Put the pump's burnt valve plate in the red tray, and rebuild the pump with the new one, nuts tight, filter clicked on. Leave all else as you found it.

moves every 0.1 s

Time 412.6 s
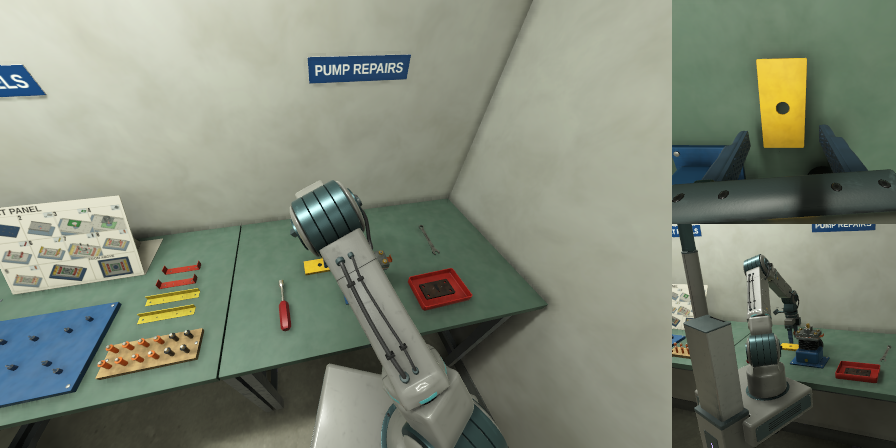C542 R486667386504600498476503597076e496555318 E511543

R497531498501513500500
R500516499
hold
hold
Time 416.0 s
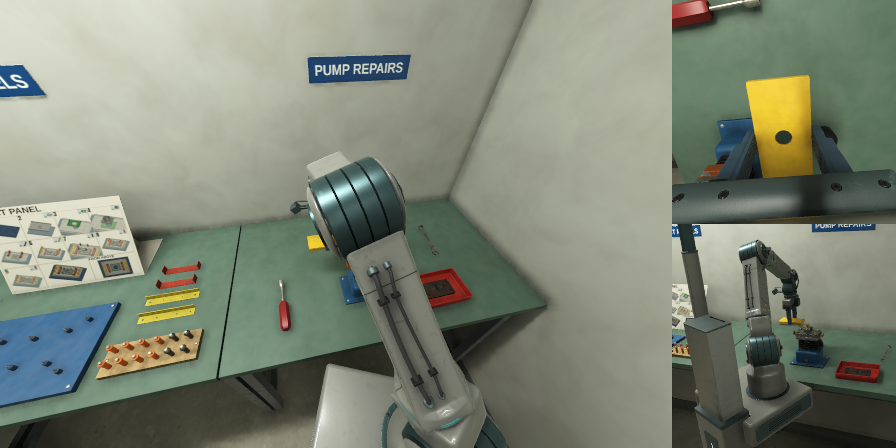C542 R491634380500600500480500598058e507537303 E511543

R539463480
R545470478
R549479476
R550487475
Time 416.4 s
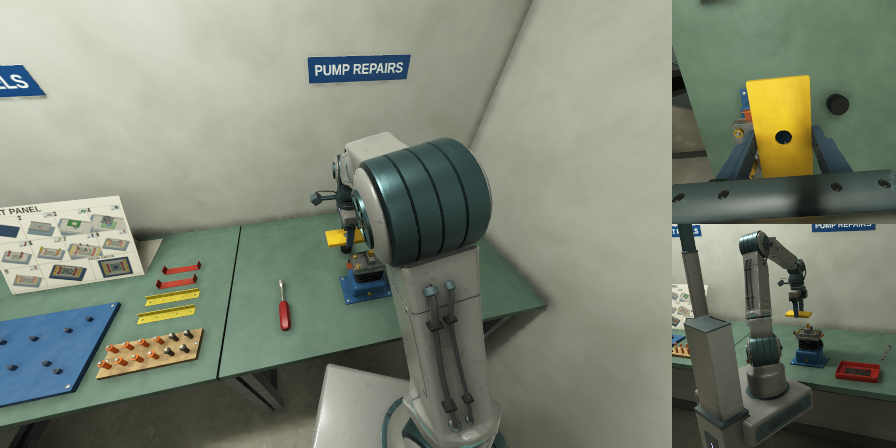C542 R509621372500600500480500598058e519527292 E511543

R545496477
R538503480
R525511487e506497494
R512516493
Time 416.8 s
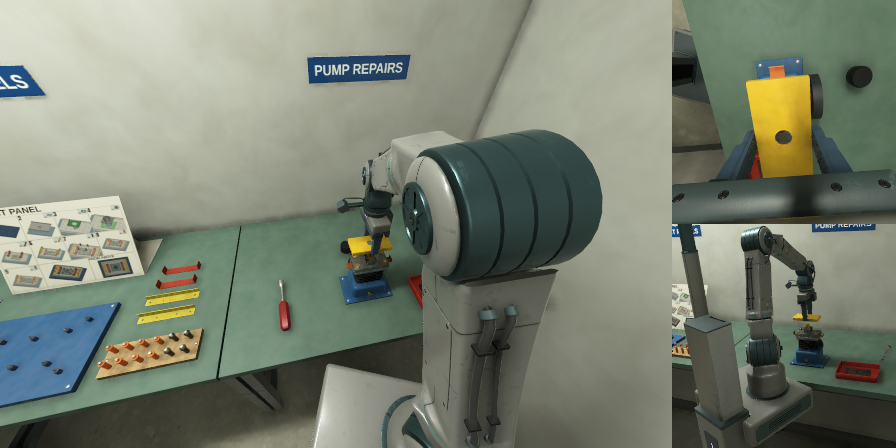C542 R524622364500600500480500598058e526523286 E511543

R503512498
R501505500
hold
hold
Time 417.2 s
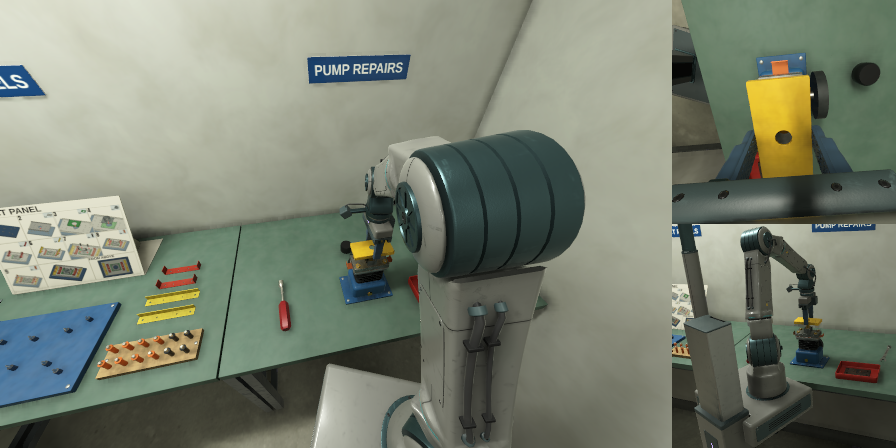C542 R525625364500600500480500598058e526524287 E511543

hold
hold
R500501500
R500503500
R500505500
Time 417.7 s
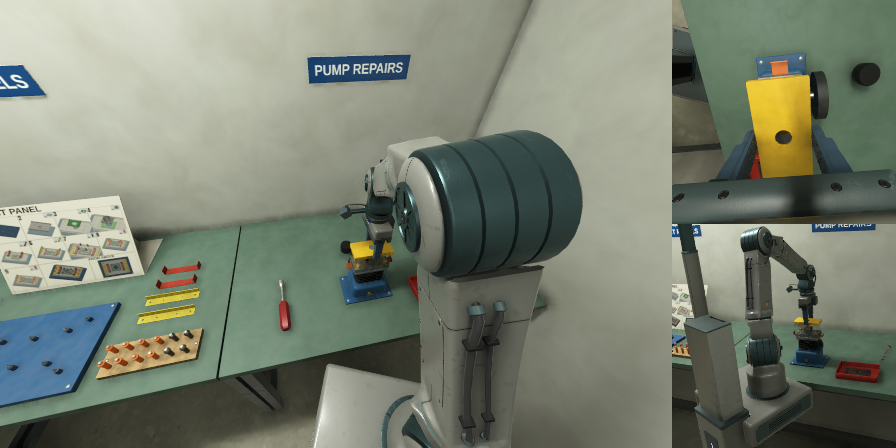C542 R525625364500600500480500598058e525524288 E511543

R500506500
R500506500
R500505500
R500505500
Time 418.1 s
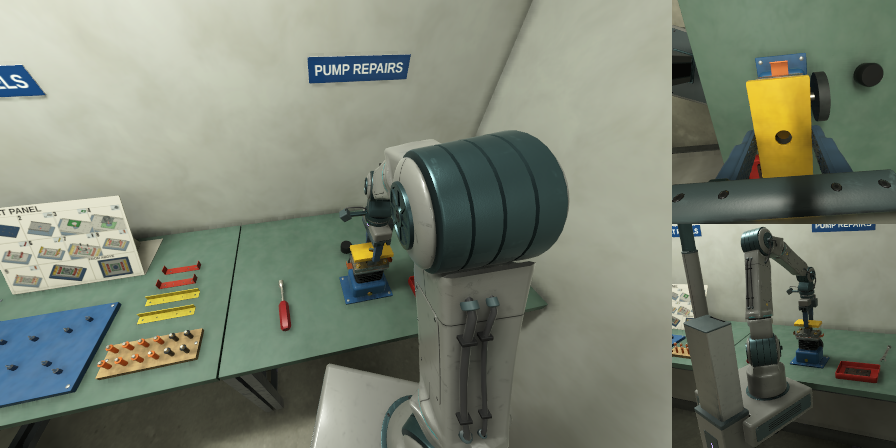C542 R525628364500600500480500598058e525524289 E511543

R500506500
R500506500
R500506500
R501505500
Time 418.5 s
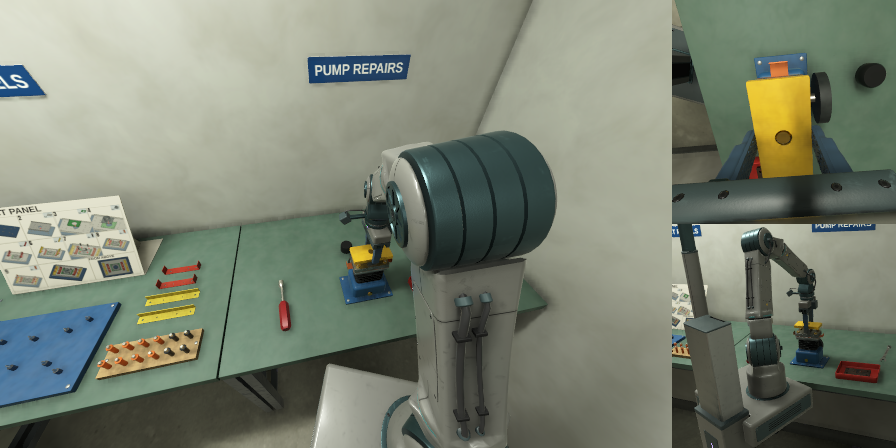C542 R525630364500600500480500598058e524525290 E511543

R501506500
R501506500
R501506500
R501505500
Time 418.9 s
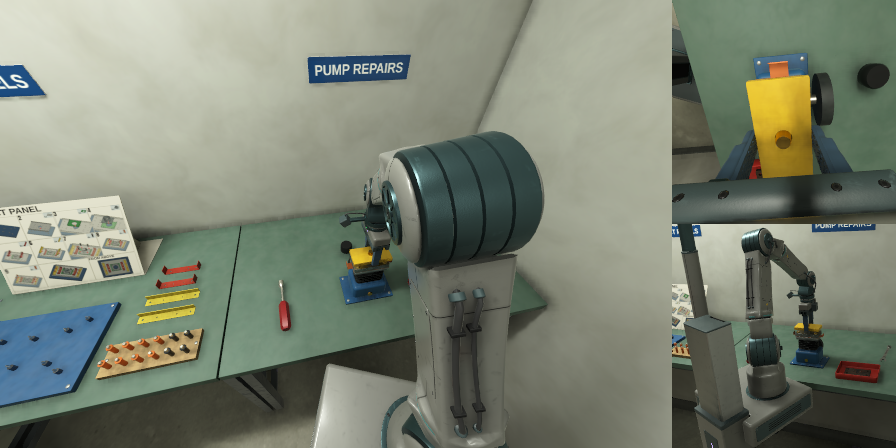C542 R525633364500600500480500598058e523525291 E511543

R501504500
hold
hold
R500501500500500500518
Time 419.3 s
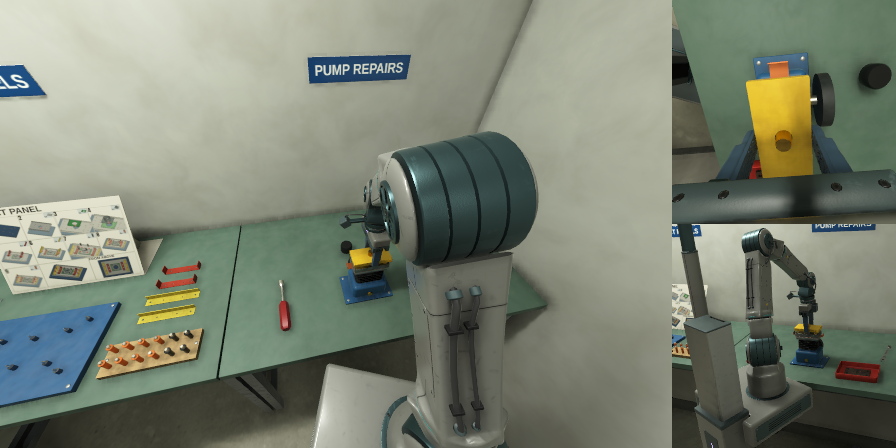C542 R525634364500600500480500598058e523526292 E511543

hold
hold
R500500500
R500498500
R500487501
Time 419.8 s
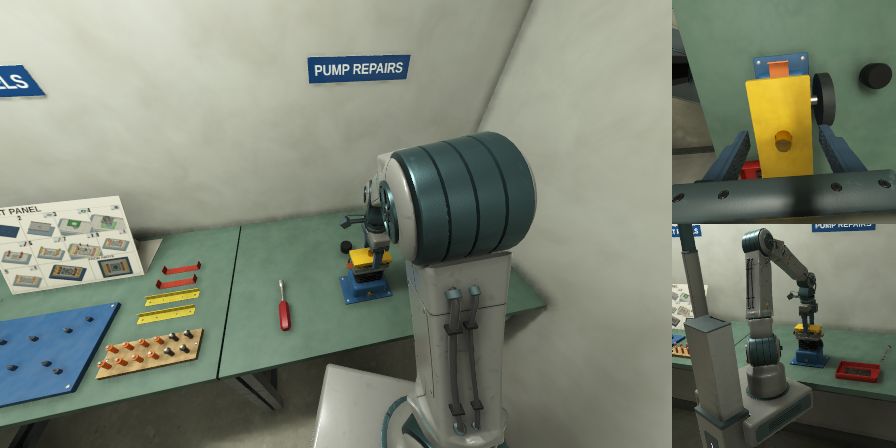C542 R525634364500600500480500598076e523526292 E511543

R499474503
R495466513
R490468526500500500494
R484481542
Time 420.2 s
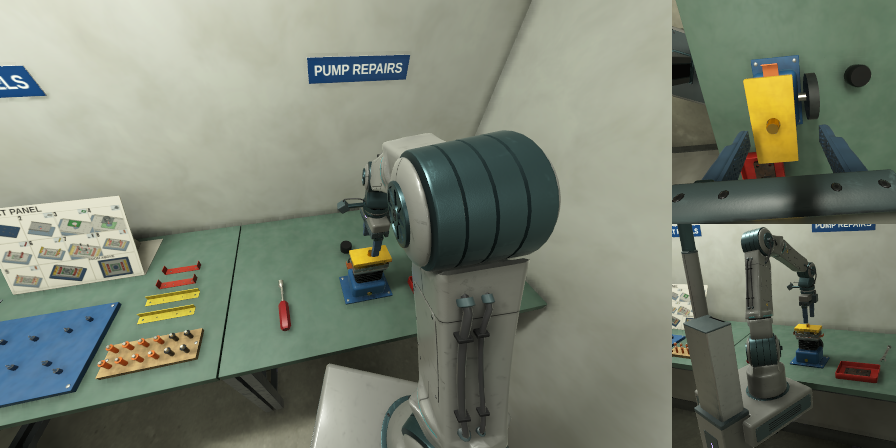C542 R523622369500600500480500598074e524525291 E511543

R480496552
R478510556
R478520555
R481531550
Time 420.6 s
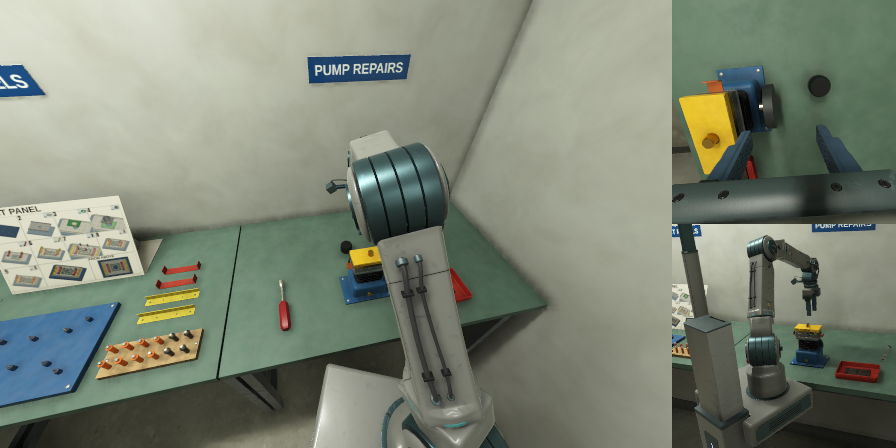C542 R515624390501600499480501598070e515536308 E511543

R484542543
R488551533
R491556525
R494558516e489533525
